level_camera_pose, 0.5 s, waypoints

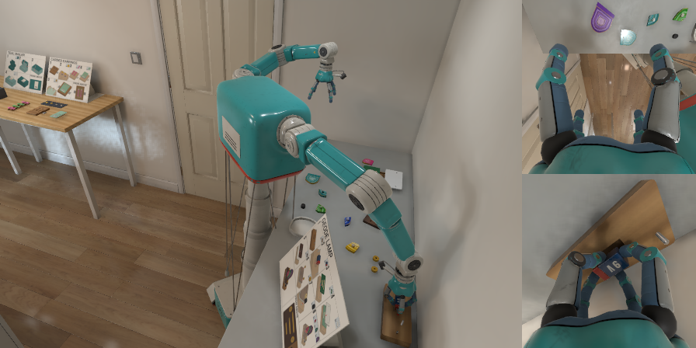R 491 1005 689, 10 99 -7, 96 -11 -24, 21, tips 0 -15 123, 28 0 123, 0 19 122, -28 0 123. L 315 619 1581, 0 100 0, 43 0 -90, 126, tips 0 73 123, 73 0 123, 0 -73 123, -73 0 123. Base. Camera 1058, 1 57 82, 100 -2 0
R623751422510599493596489476021t500500500i500500500m500500500r500500500 L579655645500600500543500410126t500500500i500500500m500500500r500500500 B500500500

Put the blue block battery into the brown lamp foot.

R623754424516598484595481476006t500512494i484497494m502486493r514497495
